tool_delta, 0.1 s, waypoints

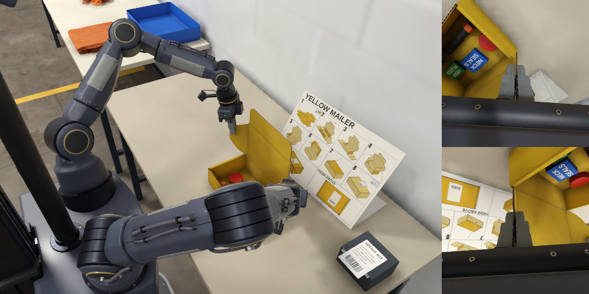R 195 807 689, 19 69 69, -97 2 25, 2. L 42 783 960, 16 99 -3, 28 -2 96, 2. Base. Camera 972, 0 67 74, 100 0 0

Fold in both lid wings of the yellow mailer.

R497517505525499524498 L496484502494499465498 B499500500
